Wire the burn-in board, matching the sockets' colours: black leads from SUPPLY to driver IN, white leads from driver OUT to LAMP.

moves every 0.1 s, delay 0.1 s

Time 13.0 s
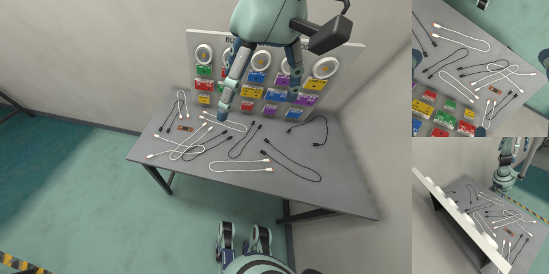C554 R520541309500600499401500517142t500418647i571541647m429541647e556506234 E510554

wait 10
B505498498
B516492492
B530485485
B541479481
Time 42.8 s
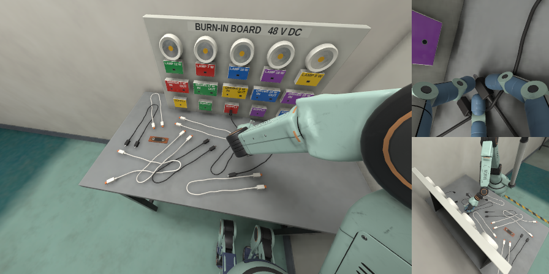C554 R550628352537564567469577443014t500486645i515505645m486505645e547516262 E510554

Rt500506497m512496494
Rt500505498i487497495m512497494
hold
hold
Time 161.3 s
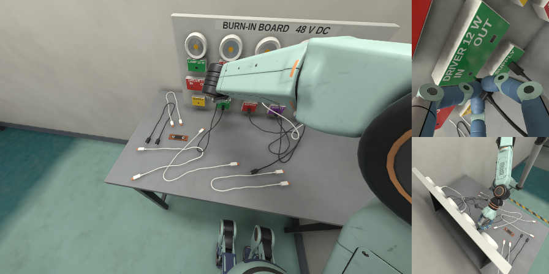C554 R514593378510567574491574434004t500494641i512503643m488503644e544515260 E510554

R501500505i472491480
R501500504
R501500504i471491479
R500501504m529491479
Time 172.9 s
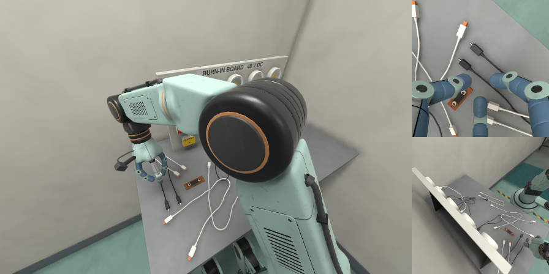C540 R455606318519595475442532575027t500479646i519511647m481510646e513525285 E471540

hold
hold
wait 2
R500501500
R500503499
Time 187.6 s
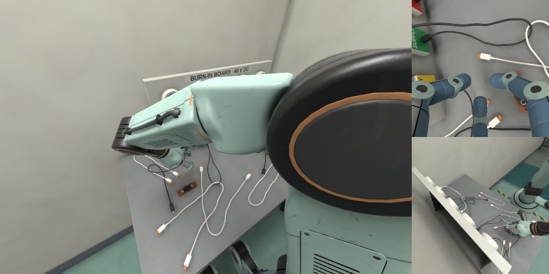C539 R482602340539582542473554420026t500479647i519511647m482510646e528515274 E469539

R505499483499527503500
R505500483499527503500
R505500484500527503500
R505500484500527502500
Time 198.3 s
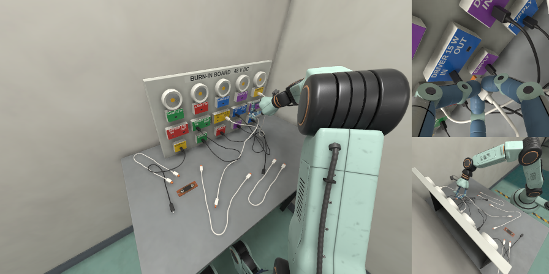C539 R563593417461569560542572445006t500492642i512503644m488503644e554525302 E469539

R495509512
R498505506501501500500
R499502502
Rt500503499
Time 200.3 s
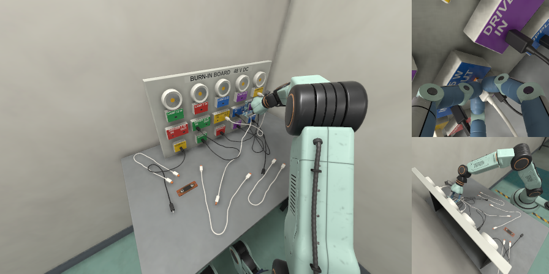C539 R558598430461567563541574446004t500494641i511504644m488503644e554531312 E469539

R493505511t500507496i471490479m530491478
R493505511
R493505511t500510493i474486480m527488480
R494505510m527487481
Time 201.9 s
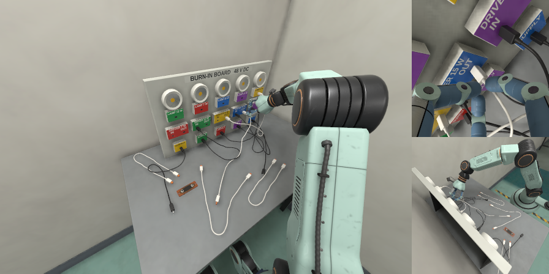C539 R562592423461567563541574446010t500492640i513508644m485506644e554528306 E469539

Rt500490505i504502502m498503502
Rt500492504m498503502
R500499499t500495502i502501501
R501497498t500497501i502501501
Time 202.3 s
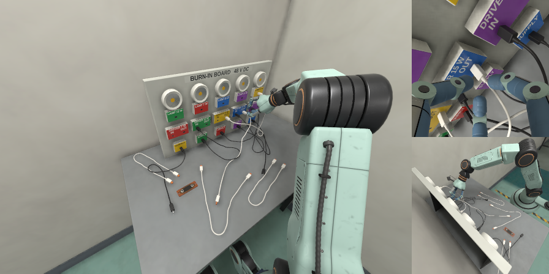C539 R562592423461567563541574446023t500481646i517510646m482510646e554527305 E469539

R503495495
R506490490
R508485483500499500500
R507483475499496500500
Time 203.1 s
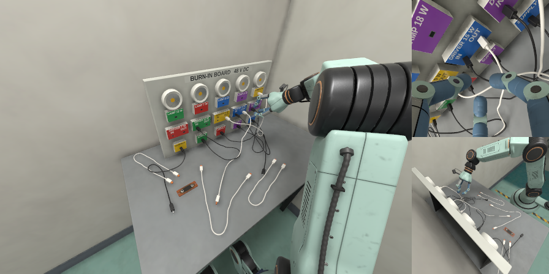C539 R565583405451567556548574453026t500479646i518510647m482510647e554521296 E469539

R482510466499474501500
R480513467499474501500
R479514468499474501500
R478514468499474501500
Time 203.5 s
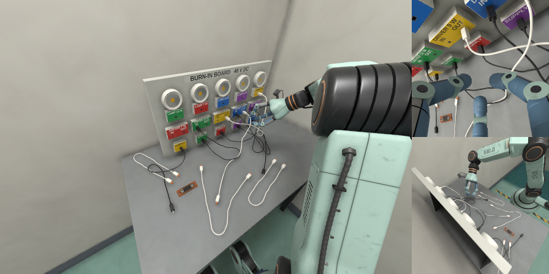C539 R557587389434567534561575474026t500479646i518510647m482510647e555521296 E469539

R478515468499474501500
R478514469499474500500
R478514469499474500500
R478515469499474501500
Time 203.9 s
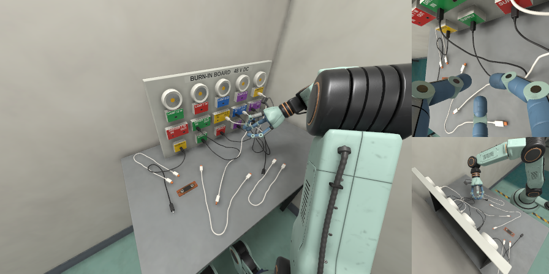C539 R548592376426566510566575495026t500479646i518510647m482510647e554522298 E469539

R477515468498474501500
R477514468498474500500
R477513469499474500500
R477513469499474500500
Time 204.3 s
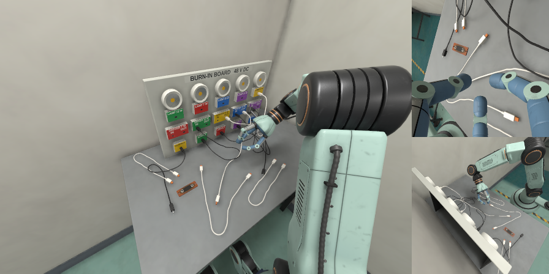C539 R538598362427566481563575519026t500479646i518510647m482510647e551523300 E469539

R477514469499474500500
R477514469499475500500
R477514469499475500500
R477516470499475500500
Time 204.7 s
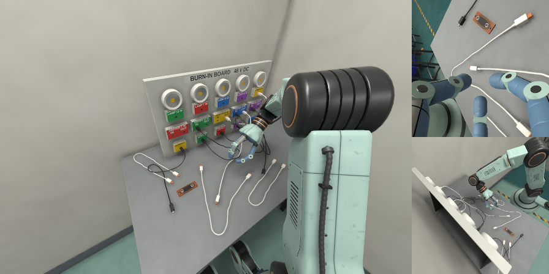C539 R527604345442565451549576543026t500479646i519510647m482510647e546523300 E469539

R479520471499475500500
R482525475499476500500
R485528479499478500500
R489527485499484500500
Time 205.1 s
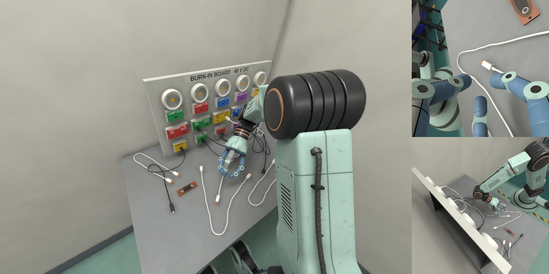C539 R519614332464564432530577557026t500479646i519510647m482510647e539525301 E469539

R493523491500490500500
R497517495500495500500
R499510497
R500505499
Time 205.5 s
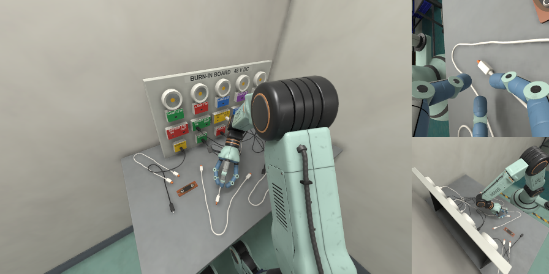C539 R517623328474563427522577560026t500479646i519510647m482510647e536528305 E469539

hold
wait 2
R498501498501500500500
R496502494502500500500
R494504489503500499500
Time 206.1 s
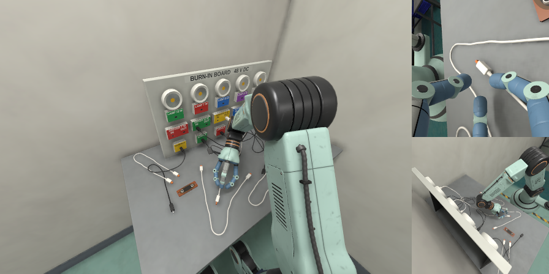C539 R517624328474564428522577560026t500479646i519510647m482510647e535528305 E469539

R491506485503499499500
R490508483503499499500
R492510484503500499500
R495509490503500499500
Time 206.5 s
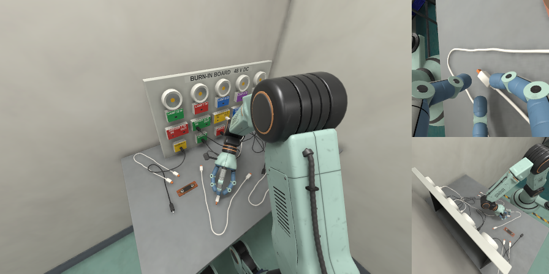C539 R514626323475567430522574563026t500479646i519510647m482510647e534525301 E469539

R497507495502500499500
R499507499
R500507500i499500500m501500500
R500506500t500504499i495497498m505497498
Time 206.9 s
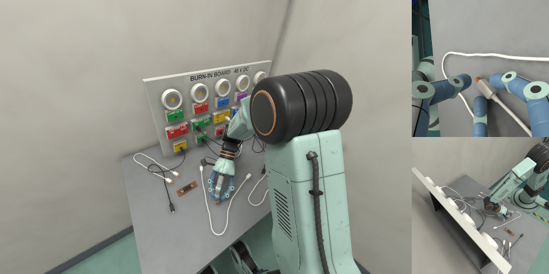C539 R512630319476570432523572566026t500479646i519510647m482510647e533525300 E469539

R500505500t500505500i496498500m504498500
R500504500t500503499i496498499m504498499
R500503500t500506498i492497497m508497497
R500504500t500510496i487495494m513495494
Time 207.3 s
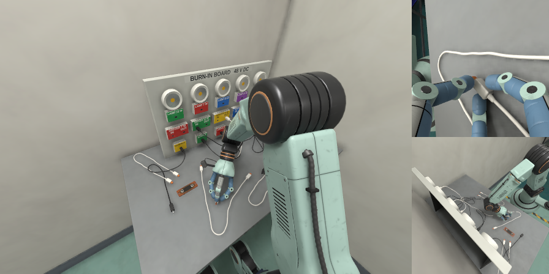C539 R512632319476570432523572566017t500483646i515507646m485507646e533525301 E469539

R500504500t500509496i487495494m512495494
Rm512496494
hold
Rm512498495
R499501499t500507497
R499498499
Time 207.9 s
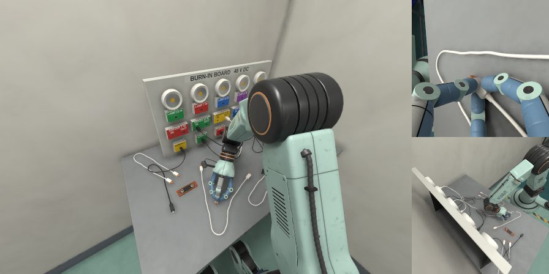C539 R512633319476570432523572566008t500487644i512503644m489503644e533526302 E469539

R500494499
R500489500i488497494m512496494
R500487500t500504497m512496493
R500491500t500504498
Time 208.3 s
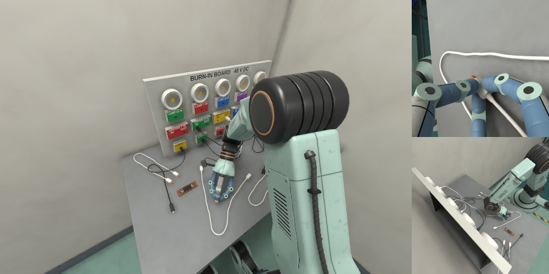C539 R512630319476570433523572566007t500489644i512504645m489504645e533525300 E469539

R500497500
Ri487497493
Rt500504498
Rt500506497i485495492m515495492
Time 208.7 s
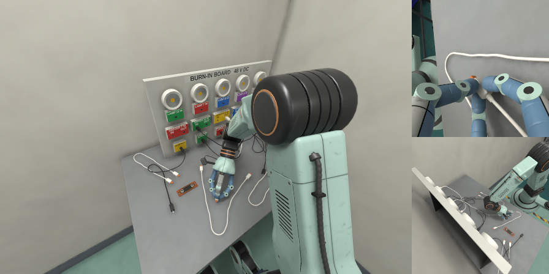C539 R512628319476570432523572566007t500489644i512504644m489504644e534524298 E469539

R500497500501500500500t500508495i482494489m518494489
R500494500502500500500m519494489
R500489500504500501500i481493489
R500484501506500501500
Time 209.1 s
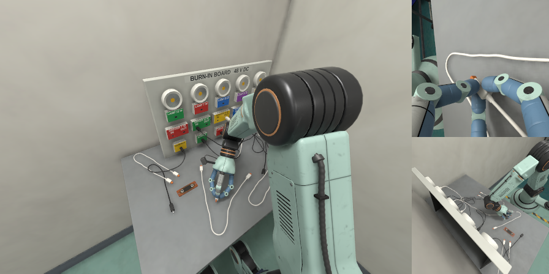C539 R512627319476570433523571566007t500490643i511504644m489504644e534523297 E469539

R501479503511502500500i481494489
R501475506516504499500
R501473509521508499500t500507497
R500474512525511498500
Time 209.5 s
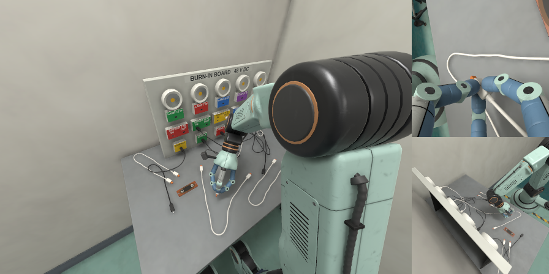C539 R512618321474581447525559577006t500490643i511504644m489504644e536516284 E469539

R500476514527513498500m520494488
R501478516527514499500
R501481519524514499500
R501483521523514500500
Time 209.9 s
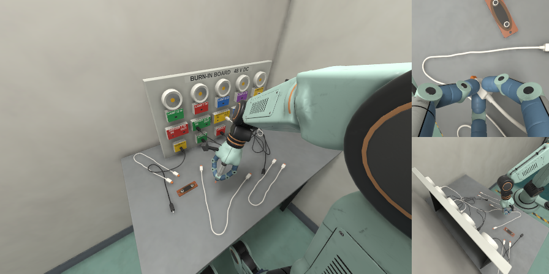C539 R512609327470594481540530587006t500490644i511504644m489504644e540510259 E469539

R500485522521513501500m520495488
R501485522519513502500i480495488
R501486522518513503500
R501486523518513503500
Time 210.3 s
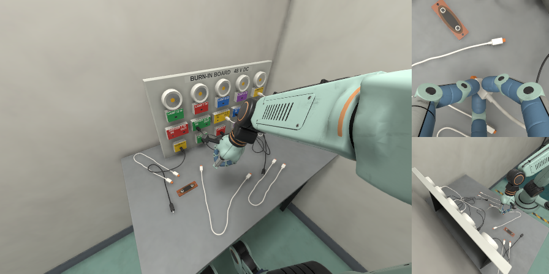C539 R512601339470592523559499580006t500490643i511504644m489504644e542510244 E469539

R501486523517513504500
R501486523516513505500
R502487522515512505500
R502487523515512505500m521495488
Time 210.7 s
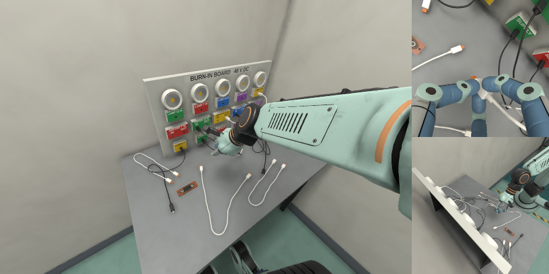C539 R513595350472581551575485565006t500490643i511504644m489504644e544510238 E469539

R503487523514512505500t500506497
R504486523514512506500
R505486523514512506500
R505487522513511506500
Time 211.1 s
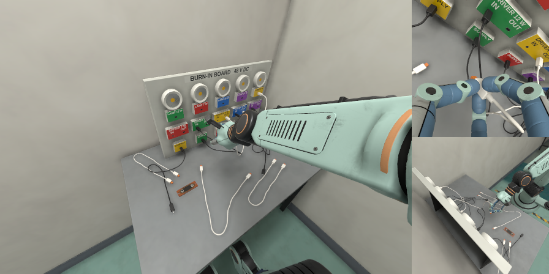C539 R514589359476568569585480549006t500490644i511504644m489504644e546510238 E469539

R506487523513511506500
R508487523514512507500
R510487521514511507500i479495488
R511487521514511506500
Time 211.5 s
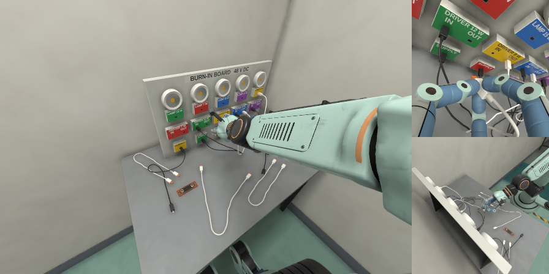C539 R518582371485549586595481527006t500490644i511504644m489504644e545510243 E469539

R513488520513511506500m521495487
R515489520513511506500t500505497
R516489520514511506500m522495487
R514491521514511505500
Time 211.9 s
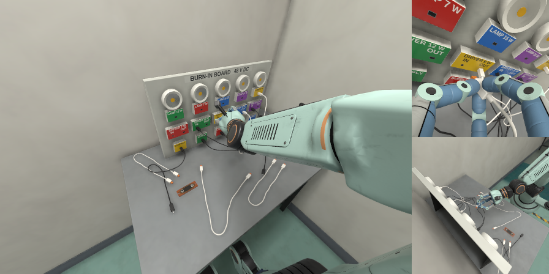C539 R523576381496529595599487508006t500490644i511505644m489504644e543509250 E469539

R511494524513510505500
R508497526513509505500i479495487
R504502526512508505500
R498506526511506504500
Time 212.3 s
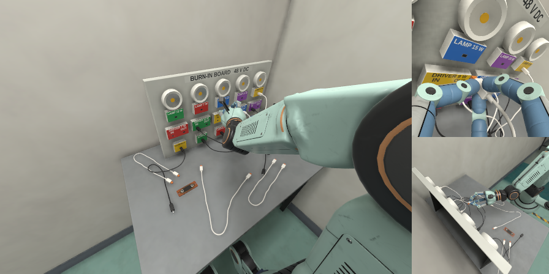C539 R529573390508513599600495493006t500490643i511505644m489504644e540511264 E469539

R495508521508504502500
R494509516505502501500
R496506509503500501500t500504498
R497503505m522496487
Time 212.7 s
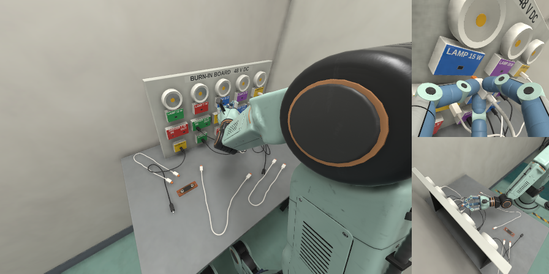C539 R528576400516499599599501484006t500490643i511505644m489504644e535515279 E469539

R498501502
hold
hold
Ri478495487
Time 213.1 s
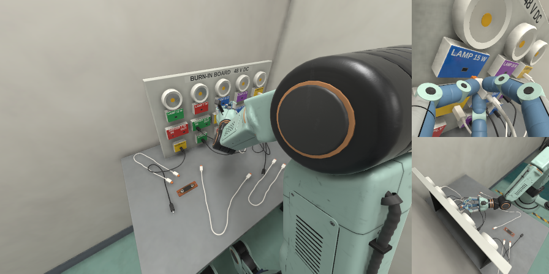C539 R527576402515498599599502485006t500490644i511505644m489504644e534515281 E469539

R500500501499500500500t500507496i475493484m526494483
R498500503495501498500t500512493i470490478m531490477
R496500505492501496500i470489477m531490476
R494500506496500498500i469489476m532490475
R494501506502500500500
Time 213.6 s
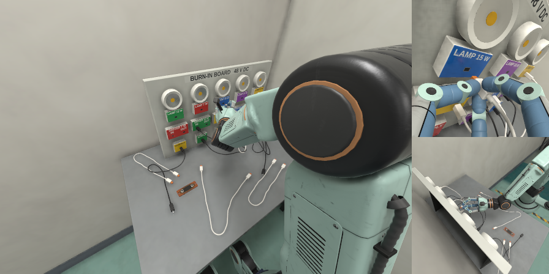C539 R526577403516504599599498484005t500491643i511504644m489504644e534515280 E469539

R496501506
R497500505
R498499503
R498500503t500510494
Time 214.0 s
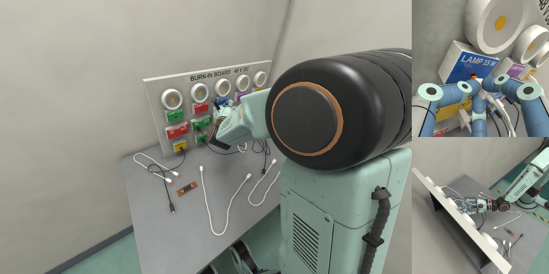C539 R524577405516502599599498484005t500491643i511504644m489504644e533516282 E469539

R498500504
R498500504
R498501506m532490475
R498501508
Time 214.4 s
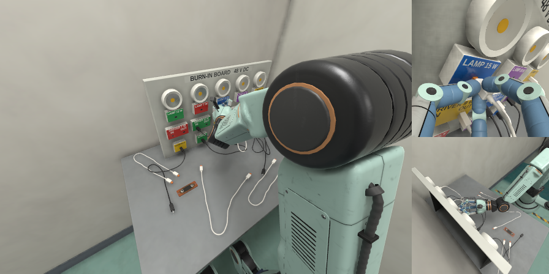C539 R523577407517502599599498483005t500492643i511504644m489504644e533517283 E469539

R497501509t500509495i469490476m531491476
R496501511i470490477m531491477
R496501512
R497500512t500514490i474486480m526486480
